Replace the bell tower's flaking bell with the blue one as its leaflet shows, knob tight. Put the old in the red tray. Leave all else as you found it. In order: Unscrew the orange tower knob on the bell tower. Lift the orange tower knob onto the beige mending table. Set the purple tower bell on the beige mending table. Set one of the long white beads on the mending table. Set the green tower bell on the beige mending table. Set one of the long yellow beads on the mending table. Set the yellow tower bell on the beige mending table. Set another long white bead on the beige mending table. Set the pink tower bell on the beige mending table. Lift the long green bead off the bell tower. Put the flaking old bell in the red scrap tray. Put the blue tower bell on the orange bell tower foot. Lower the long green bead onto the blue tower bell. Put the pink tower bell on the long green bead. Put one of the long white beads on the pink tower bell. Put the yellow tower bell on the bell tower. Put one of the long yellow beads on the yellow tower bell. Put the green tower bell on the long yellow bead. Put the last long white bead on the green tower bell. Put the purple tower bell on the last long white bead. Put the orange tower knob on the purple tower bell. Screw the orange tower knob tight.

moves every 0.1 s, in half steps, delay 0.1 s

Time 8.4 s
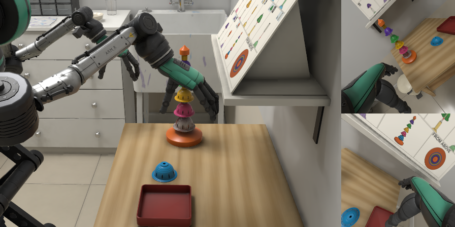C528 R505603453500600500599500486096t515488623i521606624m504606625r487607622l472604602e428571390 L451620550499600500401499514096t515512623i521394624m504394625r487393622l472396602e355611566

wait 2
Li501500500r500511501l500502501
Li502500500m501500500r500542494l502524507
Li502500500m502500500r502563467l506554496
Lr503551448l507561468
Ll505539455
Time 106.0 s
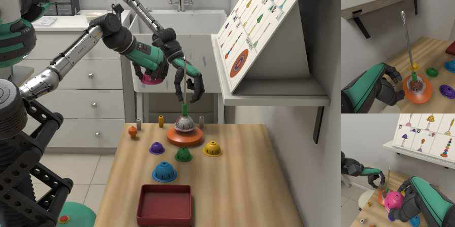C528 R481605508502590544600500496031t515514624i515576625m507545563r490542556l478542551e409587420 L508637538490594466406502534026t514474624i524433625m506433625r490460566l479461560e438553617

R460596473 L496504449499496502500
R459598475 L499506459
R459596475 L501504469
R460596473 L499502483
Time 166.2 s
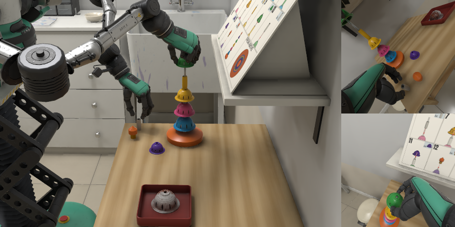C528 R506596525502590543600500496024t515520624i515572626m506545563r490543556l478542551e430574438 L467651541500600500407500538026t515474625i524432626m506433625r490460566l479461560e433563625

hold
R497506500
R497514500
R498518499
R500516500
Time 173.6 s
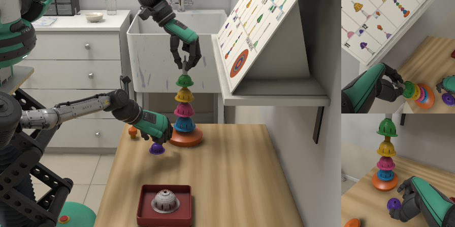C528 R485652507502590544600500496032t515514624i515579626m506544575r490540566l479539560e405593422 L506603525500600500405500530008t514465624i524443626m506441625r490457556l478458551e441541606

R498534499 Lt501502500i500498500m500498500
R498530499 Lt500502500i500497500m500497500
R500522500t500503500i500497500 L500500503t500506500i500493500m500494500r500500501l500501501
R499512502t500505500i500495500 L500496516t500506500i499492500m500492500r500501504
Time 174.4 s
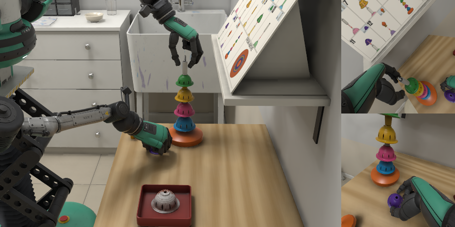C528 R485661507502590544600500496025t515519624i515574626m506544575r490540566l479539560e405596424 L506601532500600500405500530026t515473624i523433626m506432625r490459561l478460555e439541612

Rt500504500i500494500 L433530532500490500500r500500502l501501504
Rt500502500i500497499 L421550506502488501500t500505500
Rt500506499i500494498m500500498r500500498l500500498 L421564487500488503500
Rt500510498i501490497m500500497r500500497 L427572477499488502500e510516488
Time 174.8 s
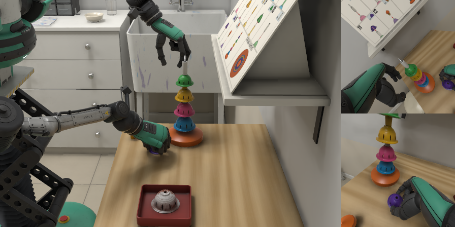C528 R485660507502590544600500495022t515520625i515570626m506544575r490540566l479539560e405597424 L495607539501600500403501524038t515479624i523427626m506426625r490460565l479461559e434541621

R500498500m500500497l501500497 L433578474500488500500
R500484500t500511498i501489498m500500497r500500497 L434578472502488501500
R501466498m500500497r500500497l501500498e506480490 L434578472502486501500
R503440500m500500497r500500497l500500498 L436578470500488500500
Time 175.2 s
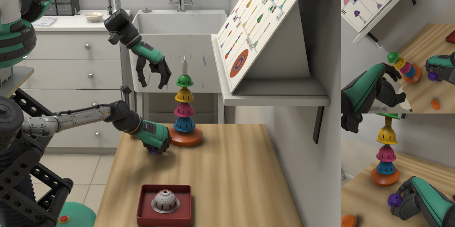C528 R485659507502590544600500495021t515521624i515570625m506544571r490540563l479539557e405596423 L479623534500600500401500515039t515480624i523427626m506426625r490460566l479461559e437547617

R506420502t501511498m500500497r500500497l500500498 L437578472500488500500
R516406503m500500497r500500497l500500498 L447576478500490500500e518544458
R523400504t501512498i502488498m500500497l500500498 L463570484500494500500
R527396505i502488497m500500497r500501497l500501498 L482556493
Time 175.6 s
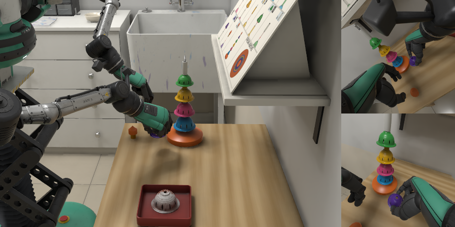C528 R486643507502590544600500495021t515521624i515570625m507544567r491540560l479540554e407590420 L466640528500600500400500506039t515480624i523427626m506426625r490460566l479461559e442557608

R527398505m500500497l500501498e526462501 L494540498
R529398504e529460504 L500520500
R529398504t500511498m500501498r499501499l500501499e529464506
R529398504502500501500e529466509
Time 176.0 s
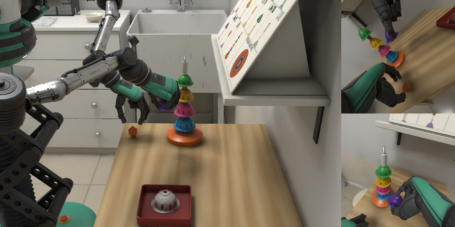C528 R492621508502590543600500496021t515522624i515570625m507544564r491541557l479541552e413581420 L464649527500600500400500505039t515480624i523427626m506426625r490460566l479461559e443562605

R529398506e531464513 L500498500
R529398506r500502499l500501499
R527398508
R530402518
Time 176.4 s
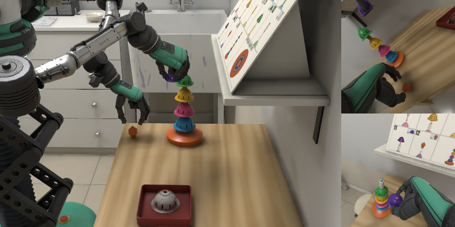C528 R498599509501590544600500496021t515522624i515570625m507545562r490542556l478542551e419574423 L464650527500600500400500505039t515480624i523427626m506426625r490460566l479461559e443562605

R531416535
R528458559
R521500574e536490553
R511532557e519506535
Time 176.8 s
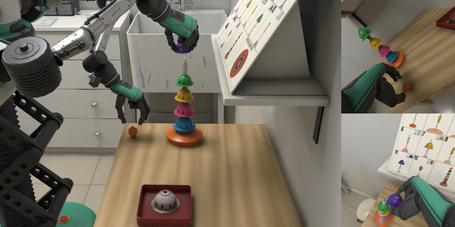C528 R505582516501590544600501496021t515522624i515570625m507545562r490543556l478542551e428568433 L464649527500600500400500505039t515480624i523427626m506426625r490460566l479461559e443562605

R503544530
R499546510
R499536502
R498520499
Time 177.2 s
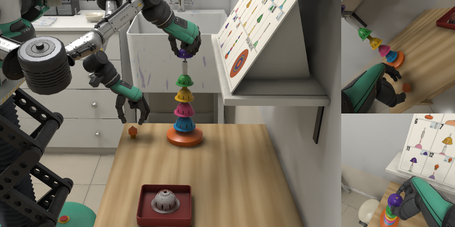C528 R506590525501590544600501496021t515522624i515570625m507545562r490543556l478542551e431570438 L464650527500600500400500505039t515480624i523427626m506426625r490460566l479461559e443562605

hold
R500500500
hold
hold
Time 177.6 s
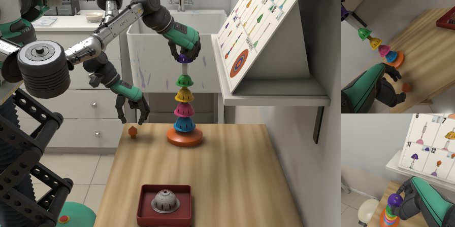C528 R506593524501590544600500496021t515522624i515570625m507545562r490543556l478542551e430572438 L464650527500600500400500505039t515480624i523427626m506426625r490460566l479461559e443562605

R499504502
R499508502
R499508502
R500506500
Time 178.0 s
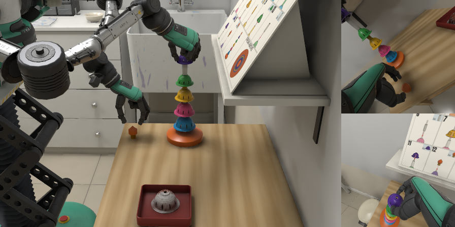C528 R506594525501590544600500496021t515522624i515570625m507545562r490543556l478542551e430572438 L464650527500600500400500505039t515480624i523427626m506426625r490460566l479461559e443562605

R500506500
R500508500
hold
hold
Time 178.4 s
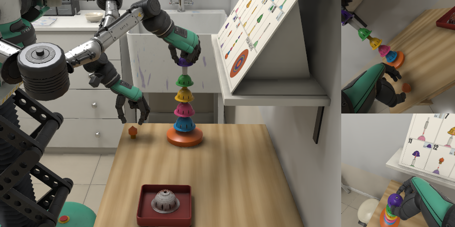C528 R506596525501590544600500496021t515522624i515570625m507545562r490543556l478542551e430573438 L464650527500600500400500505039t515480624i523427626m506426625r490460566l479461559e443562605

hold
R497504500
R497510500
R500514500
R500514500
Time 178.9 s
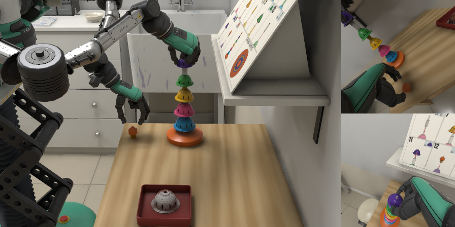C528 R506597525501590544600500496021t515522624i515570625m507545562r490543556l478542551e430574438 L464650527500600500400500505039t515480624i523427626m506426625r490460566l479461559e443562605

hold
hold
hold
Rt500506499i501494499 L500508500500498500500
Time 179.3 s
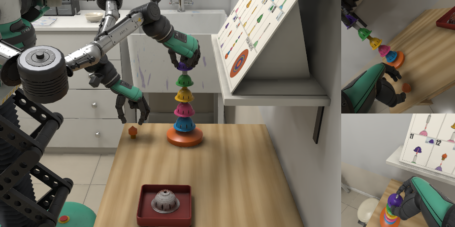C528 R506599525501590544600500496021t515522624i515570625m507545562r490543556l478542551e430574437 L464650527500600500400500505039t515480624i523427626m506426625r490460566l479461559e443562605

Rt500499500i500499500 L500520500
Ri500501500 L501532498
Rt500498500i500502500 L501536498
Rt500498500i500502500 L498532499e501516490
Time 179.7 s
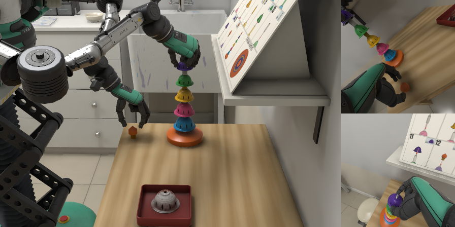C528 R506599525501590544600500496023t515520624i515571626m507545562r490543556l478542551e430574437 L464654527500600500400500504039t515480624i523427626m506426625r490460566l479461559e443565604

Rt500497500i500503500 L498522499e501508493
Rt500494500i500507500m500499504r500499504l500498503 L500512500e500506497
Rm500498507l500499503 Le500502500
Rt500497500m500499508r500498507l501498506
